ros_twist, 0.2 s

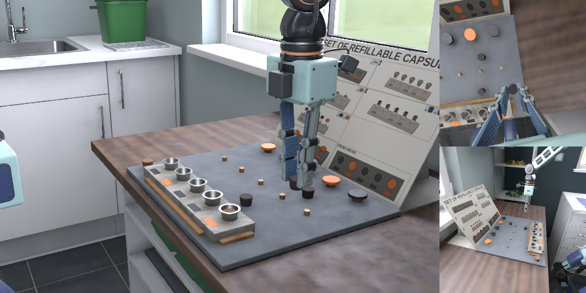R 484 -264 119, 1 -1 -100, -1 -100 1, 24. Camera -34 -797 424, 53 77 -34, 82 -57 0

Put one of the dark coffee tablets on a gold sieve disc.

twist: {linear: {x: -0.103, y: 0.201, z: -0.011}, angular: {x: 0.00, y: 0.00, z: 0.00}}
gripper: {position: 0.023}
